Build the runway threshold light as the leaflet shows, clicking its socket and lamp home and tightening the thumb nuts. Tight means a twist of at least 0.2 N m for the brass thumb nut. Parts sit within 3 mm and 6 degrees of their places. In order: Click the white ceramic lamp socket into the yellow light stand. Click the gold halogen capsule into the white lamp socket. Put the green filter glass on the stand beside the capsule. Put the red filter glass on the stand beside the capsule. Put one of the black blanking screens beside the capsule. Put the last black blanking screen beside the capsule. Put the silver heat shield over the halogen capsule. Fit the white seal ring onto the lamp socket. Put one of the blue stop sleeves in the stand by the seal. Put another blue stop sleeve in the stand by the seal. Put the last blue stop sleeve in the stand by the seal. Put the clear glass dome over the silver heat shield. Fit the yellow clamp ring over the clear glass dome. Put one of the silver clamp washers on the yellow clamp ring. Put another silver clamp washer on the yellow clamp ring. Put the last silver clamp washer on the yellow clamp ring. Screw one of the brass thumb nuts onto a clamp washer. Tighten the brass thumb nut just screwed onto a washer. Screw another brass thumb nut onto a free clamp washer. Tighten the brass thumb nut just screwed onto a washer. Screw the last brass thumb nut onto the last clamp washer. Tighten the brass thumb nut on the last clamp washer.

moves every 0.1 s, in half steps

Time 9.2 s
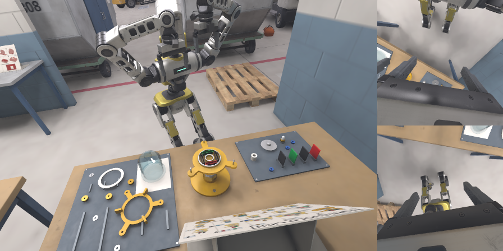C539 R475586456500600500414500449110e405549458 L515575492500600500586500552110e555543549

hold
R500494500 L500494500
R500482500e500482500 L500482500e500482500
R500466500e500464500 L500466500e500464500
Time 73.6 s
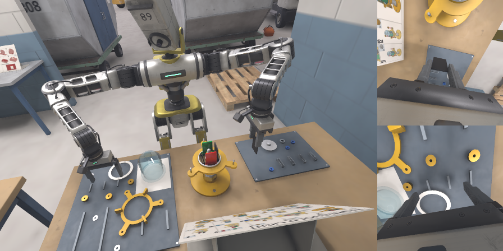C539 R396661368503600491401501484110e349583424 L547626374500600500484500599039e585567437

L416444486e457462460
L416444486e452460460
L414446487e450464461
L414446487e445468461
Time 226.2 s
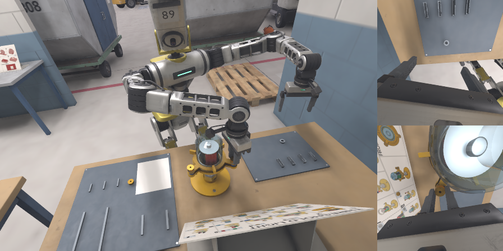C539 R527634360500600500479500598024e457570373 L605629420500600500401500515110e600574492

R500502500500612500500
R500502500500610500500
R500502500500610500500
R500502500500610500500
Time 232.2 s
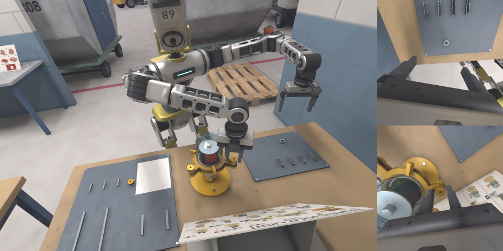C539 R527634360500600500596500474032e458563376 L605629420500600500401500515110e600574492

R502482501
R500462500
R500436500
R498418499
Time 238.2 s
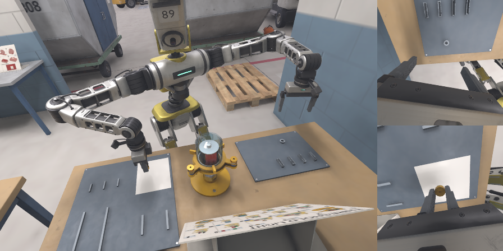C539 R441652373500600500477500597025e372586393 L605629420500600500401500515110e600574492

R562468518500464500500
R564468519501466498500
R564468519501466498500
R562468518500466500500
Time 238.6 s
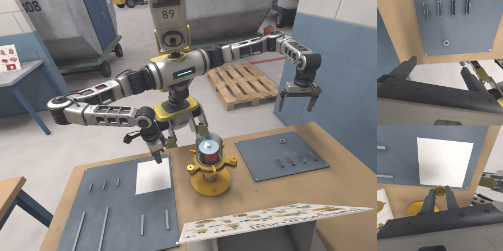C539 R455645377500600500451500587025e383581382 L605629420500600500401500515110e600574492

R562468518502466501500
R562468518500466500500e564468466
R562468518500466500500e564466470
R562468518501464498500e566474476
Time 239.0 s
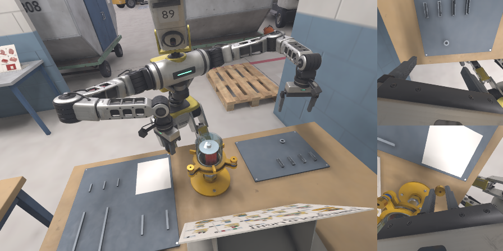C539 R469638381500600500430500572025e397574374 L605629420500600500401500515110e600574492

R564468519501464498500e565476479
R564468519500466500500e566472482
R562468518500466500500
R562468518500466500500
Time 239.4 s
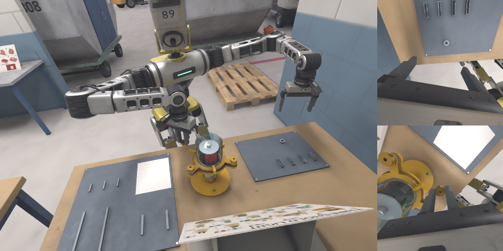C539 R483631385500600500414500550025e412568370 L605629420500600500401500515110e600574492

R561468520500466500500
R561468520501466498500
R559470516501468498500
R551476515500472500500
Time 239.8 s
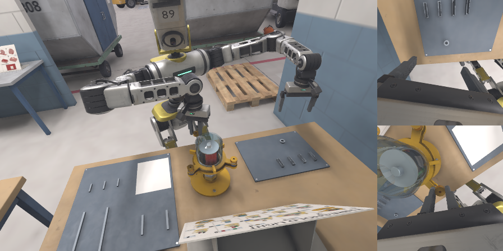C539 R496624389500600500404500526025e427565369 L605629420500600500401500515110e600574492

R537490511500480500500
R523502506500488500500
R510506502500494500500
hold
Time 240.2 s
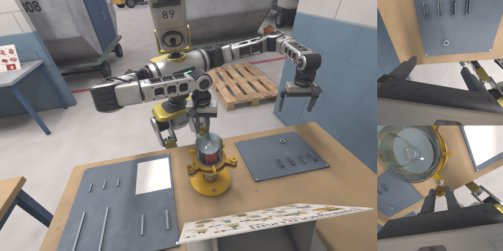C539 R502623391500600500401500516025e433565369 L605629420500600500401500515110e600574492

hold
hold
hold
R500516500
R500532500
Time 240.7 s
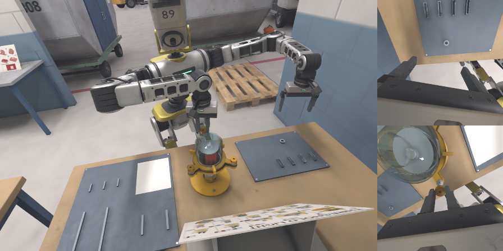C539 R502625391500600500401500516025e433565369 L605629420500600500401500515110e600574492

R500536500
R500532500e501506498
R499528502e501506498
R502520501499506497500
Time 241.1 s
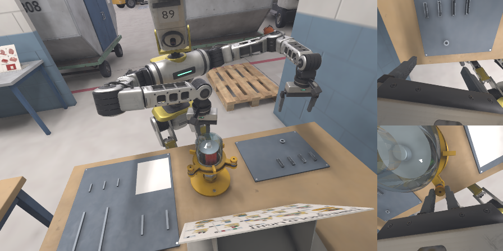C539 R502632391500600500401500516025e434568368 L605629420500600500401500515110e600574492

R500512500498542499500
R500504500500580500500
R500504500500598500500
R500504500500600500500e500484504
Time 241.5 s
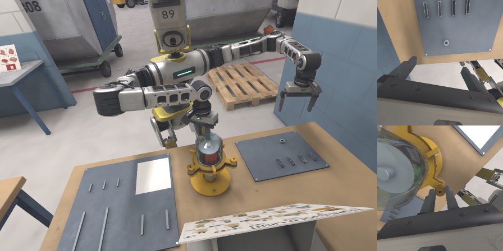C539 R502633391500600500421500561025e434567369 L605629420500600500401500515110e600574492

R500504500500600500500
R500504500500602500500
R498504499500602500500
R498504499500602500500e502484505
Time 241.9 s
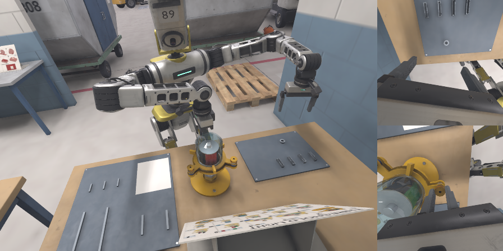C539 R502633391500600500484500599025e434564370 L605629420500600500401500515110e600574492

R498504499500602500500
R498504499500602500500
R498504499500602500500e501482507
R498504499500602500500
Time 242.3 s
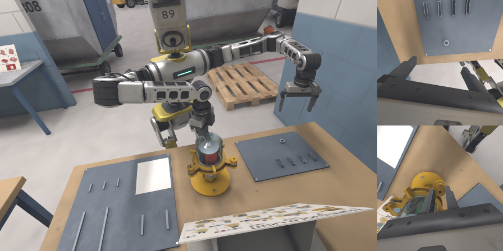C539 R502633390500600500557500582025e435560371 L605629420500600500401500515110e600574492

R498504499500602500500
R498504499500600500500
R498504499500600500500e507480510
R498504499500602500500
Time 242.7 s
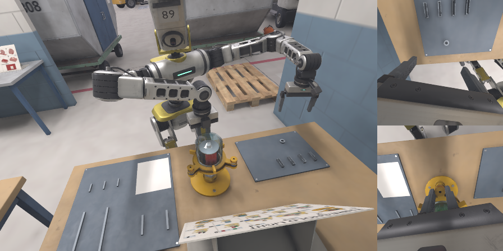C539 R502633390500600500598500521025e435556373 L605629420500600500401500515110e600574492

R498504499500602500500
R497504501500602500500
R497504501500602500500e507476514
R497504501500594500500
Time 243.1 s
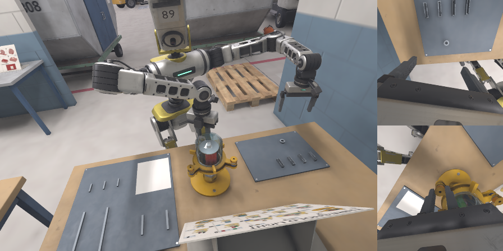C539 R502633390500600500585500448025e436552375 L605629420500600500401500515110e600574492

R497504501500560500500
hold
R498504499500504500500
hold
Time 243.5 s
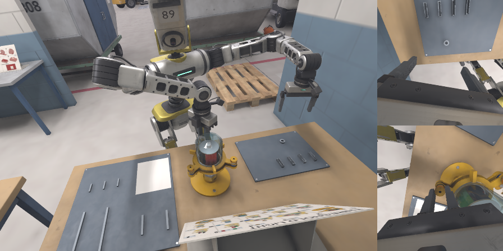C539 R502633390500600500569500427025e437550376 L605629420500600500401500515110e600574492

R497504501500492500510
R497504501500454500506
R500504500500412500500
R503500499500394500500
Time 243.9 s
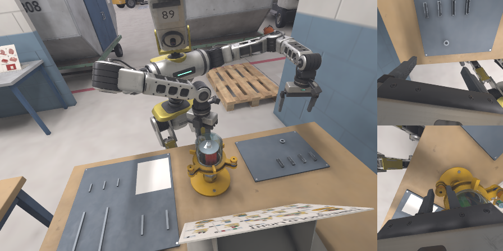C539 R502634391500600500589500455031e436553375 L605629420500600500401500515110e600574492

R500498500500390500500
R500498500500390500500e495518491
R500500500500390500500
R500500500500390500500
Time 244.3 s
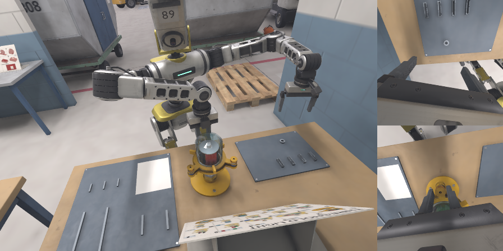C539 R502634391500600500594500535031e435558372 L605629420500600500401500515110e600574492

R498500499500390500500
R500500500500390500500e496514494
R500500500500390500500
R500500500500390500500
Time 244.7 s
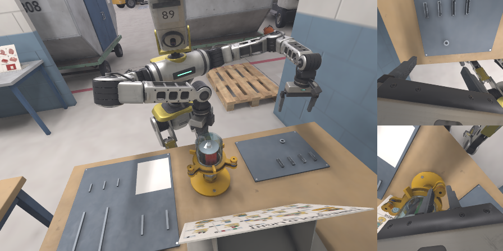C539 R502633391500600500537500593031e434562371 L605629420500600500401500515110e600574492

R500500500500390500500
R500500500500390500500e498514495
R500500500500390500500
R502500501500388500500
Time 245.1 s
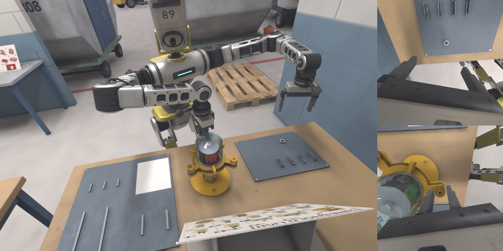C539 R502633391500600500456500590031e434565369 L605629420500600500401500515110e600574492

R500502500500388500500e502514496
R500500500500390500500
R500500500500390500500
R500500500500390500500
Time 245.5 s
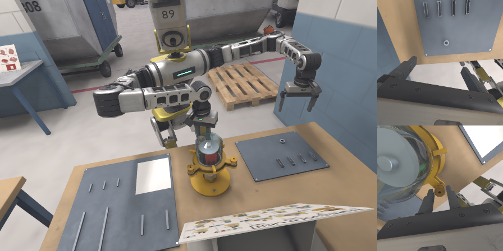C539 R502633391500600500404500526031e434569368 L605629420500600500401500515110e600574492

R500500500500390500500e501510498
R500500500500390500500
R500500500500390500500
R500500500499390502500
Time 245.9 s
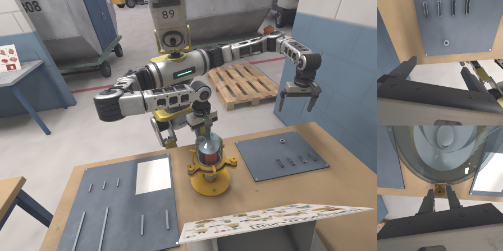C539 R502633391501600500416500446031e433572367 L605629420500600500401500515110e600574492

R500500500499404502469e503504499
R500500500500482500500
R500500500500566500500
R500500500500604500500
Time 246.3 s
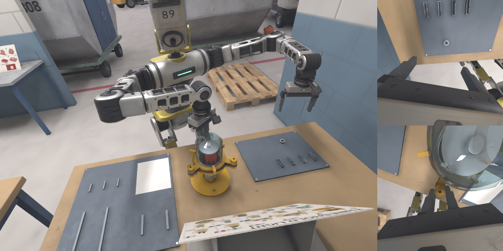C539 R502633391500600500425500434025e434572367 L605629420500600500401500515110e600574492

R498500499500610500500e498484504
R498500499500610500500
R498500499500612500500
R498500499500612500500
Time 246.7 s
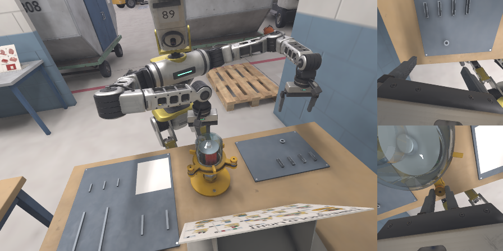C539 R502633391500600500401500512025e434569368 L605629420500600500401500515110e600574492

R498500499500610500500e500482504
R498500499500610500500
R498500499500610500500
R496500498500610500500
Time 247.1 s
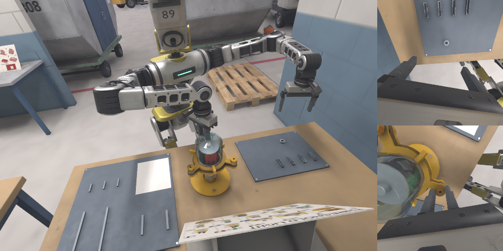C539 R502633391500600500442500581025e434566369 L605629420500600500401500515110e600574492

R496500498500610500500e501480507
R496500498499612502500
R496500500499612502500
R496500500500610500500
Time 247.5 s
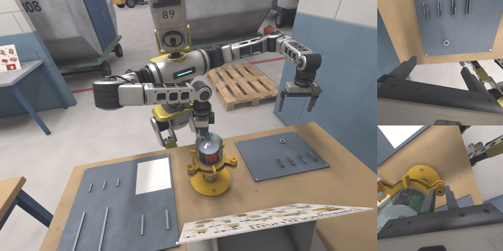C539 R502633390501600500522500598025e434563370 L605629420500600500401500515110e600574492

R496500500500610500500e503480508
R497500501501610503500
R497500501502610501500
R497500501502610501500e504478511
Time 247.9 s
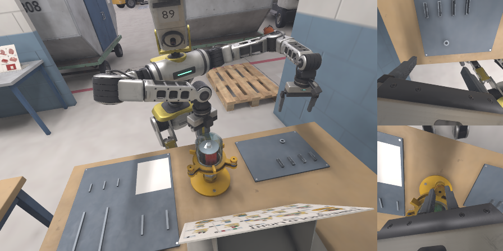C539 R502634390501600500587500549025e435559372 L605629420500600500401500515110e600574492

R497500501502610501500
R497500501500610500500
R497500501500612500500
R499500502500612500500
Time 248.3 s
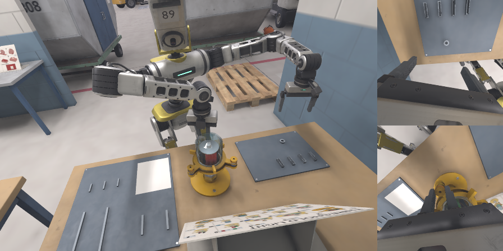C539 R502634390500600500595500468025e436554374 L605629420500600500401500515110e600574492

R499500502500602500500e509474515
R499500502500564500500
hold
hold
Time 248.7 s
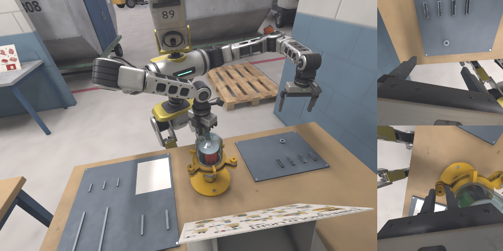C539 R502634390500600500568500427025e437550376 L605629420500600500401500515110e600574492

hold
R499500502500454500510
R499500502500406500507
R500500500500390500500
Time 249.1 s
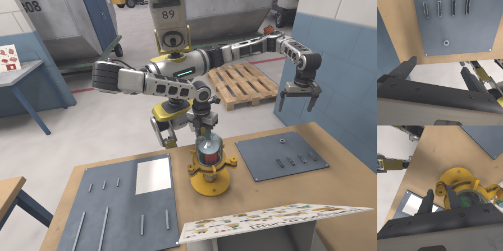C539 R502634391500600500589500454032e436553375 L605629420500600500401500515110e600574492

R501500498500390500500
R500500500500390500500e498520490
R500500500500390500500
R500500500500388500500
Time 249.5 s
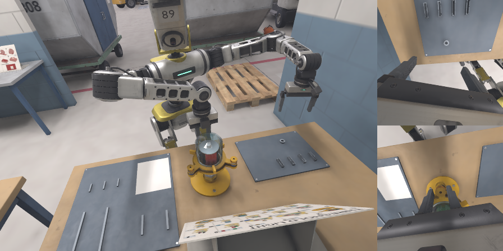C539 R502634391500600500594500535032e435558372 L605629420500600500401500515110e600574492

R501502498500388500500
R500500500500390500500e498516495
R500500500500390500500
R500500500500390500500
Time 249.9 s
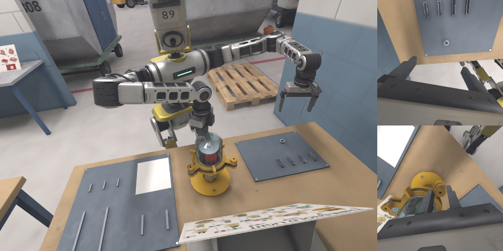C539 R502634391500600500536500593032e434562370 L605629420500600500401500515110e600574492

R500500500500390500500
R500500500500390500500e498512495
R500500500500390500500
R500500500500390500500
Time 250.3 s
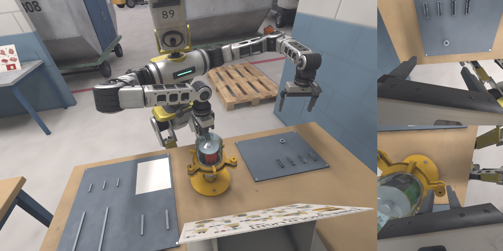C539 R502633391500600500455500589032e434566369 L605629420500600500401500515110e600574492

R500502500500390500500e497512497
R500500500500390500500
R500500500500390500500
R500500500500390500500
